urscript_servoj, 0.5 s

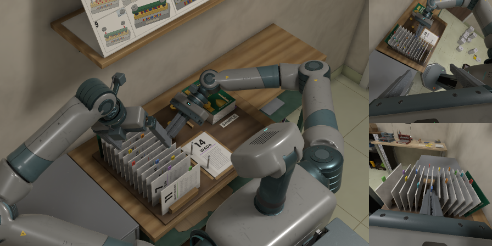R joints 78 53 -93 98 -40 49 -75, 581 -123 115, -8 86 -50, 100 7 -5, 2. L joints 108 42 -65 121 126 -86 41, 416 86 418, -4 -45 -89, -74 -59 33, 128. Torso joints 731. Base. Camera -319 631 1512, 49 -46 -74, -65 -76 5
servoj([1.3546, 0.9197, -1.6276, 1.7114, -0.6919, 0.8500, -1.3164]) # right
rq_move(250) # right
servoj([1.8880, 0.7350, -1.1352, 2.1137, 2.1913, -1.5031, 0.7164]) # left
rq_move(0) # left
set_torso([0.731])
set_base([0.000, 0.000, 0.0000])

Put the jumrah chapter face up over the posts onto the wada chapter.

servoj([1.3653, 0.9716, -1.4836, 1.7189, -0.4840, 0.9155, -1.3538]) # right
rq_move(255) # right
set_base([0.000, 0.000, 0.0002])
